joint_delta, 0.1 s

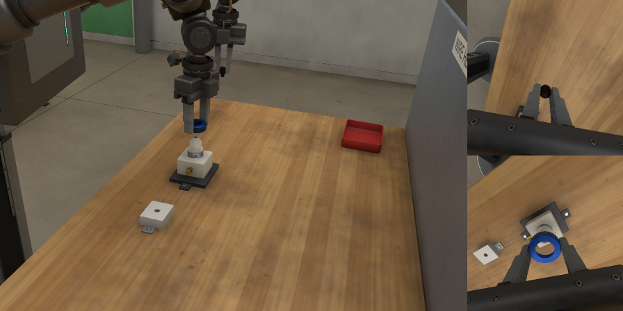R joints 115 -4 -112 101 -62 20 -138, 450 18 136, 0 0 -100, 45 89 0, 48. L joints 128 34 -125 116 -66 22 76, 480 269 196, 0 0 -100, 100 0 0, 17. Torso joints 759. Base. Camera 603 -946 575, -6 88 -47, 99 10 6

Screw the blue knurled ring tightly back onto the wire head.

R495500497500502495500490 L500500500500500500500494 B500500500
